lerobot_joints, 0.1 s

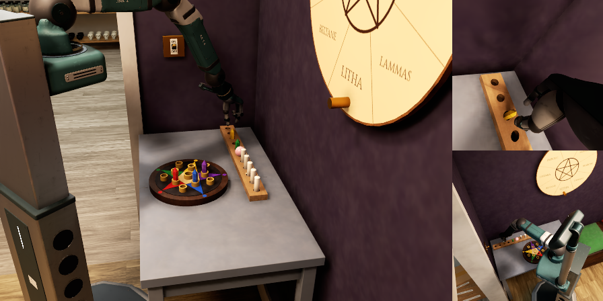R joints 9 82 70 -6 0, 700 -85 101, -5 1 -100, 99 -16 -5, 15, tips 15 25 125, 15 68 126, 7 43 74. Torso joints 895. Base. Camera -519 -1061 782, 68 56 -46, 64 -77 1
{"j1.pos": 9.0, "j2.pos": 81.8, "j3.pos": 70.1, "j4.pos": -6.4, "j5.pos": 0.4, "grip.pos": 16, "thumb_x.pos": 15.0, "thumb_y.pos": 25.4, "thumb_z.pos": 124.7, "index_x.pos": 15.4, "index_y.pos": 68.3, "index_z.pos": 125.5, "middle_x.pos": 6.5, "middle_y.pos": 43.2, "middle_z.pos": 74.3, "t1.pos": 895.1, "forward.pos": 0.0, "left.pos": 0.0, "turn_left.pos": 0.0}

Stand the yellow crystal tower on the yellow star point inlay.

{"j1.pos": 8.6, "j2.pos": 84.5, "j3.pos": 67.2, "j4.pos": -6.7, "j5.pos": 0.7, "grip.pos": 16, "thumb_x.pos": 15.1, "thumb_y.pos": 25.2, "thumb_z.pos": 124.8, "index_x.pos": 14.9, "index_y.pos": 68.0, "index_z.pos": 125.5, "middle_x.pos": 6.5, "middle_y.pos": 43.3, "middle_z.pos": 74.5, "t1.pos": 895.3, "forward.pos": -0.2, "left.pos": 0.0, "turn_left.pos": 0.0}
